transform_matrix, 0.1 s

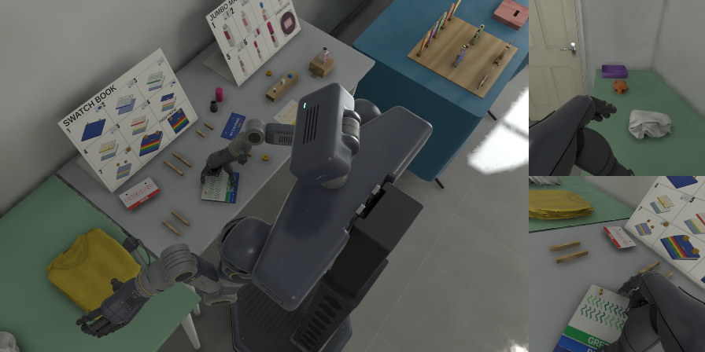R 423 -44 825, -22 32 -92, 83 56 0, 59, tips 14 -4 124, 14 96 125, 6 43 74, -10 40 66, -22 40 58. L 302 486 1112, 62 27 -74, 22 -96 -17, 96, tips 15 12 123, 21 -106 124, 4 -106 125, -13 -107 122, -28 -104 102. Base. Camera -141 498 2226, 28 -41 -87, -77 -63 5
right matrix: -0.512 0.831 -0.217 0.423 0.766 0.556 0.323 -0.044 0.390 -0.001 -0.921 0.825; gripper: 0.059; thumb: 0.014 -0.004 0.124; index: 0.014 0.096 0.125; middle: 0.006 0.043 0.074; ring: -0.010 0.040 0.066; little: -0.022 0.040 0.058
left matrix: 0.751 0.218 0.623 0.302 0.057 -0.962 0.267 0.486 0.658 -0.165 -0.735 1.112; gripper: 0.096; thumb: 0.015 0.012 0.123; index: 0.021 -0.106 0.124; middle: 0.004 -0.106 0.125; ring: -0.013 -0.107 0.122; little: -0.028 -0.104 0.102
base: 0.000 0.000 0.000

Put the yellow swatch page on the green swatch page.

right matrix: -0.512 0.831 -0.217 0.424 0.766 0.557 0.323 -0.044 0.389 -0.001 -0.921 0.840; gripper: 0.056; thumb: 0.015 -0.001 0.124; index: 0.015 0.095 0.125
left matrix: 0.751 0.218 0.623 0.302 0.057 -0.962 0.268 0.486 0.658 -0.165 -0.735 1.112
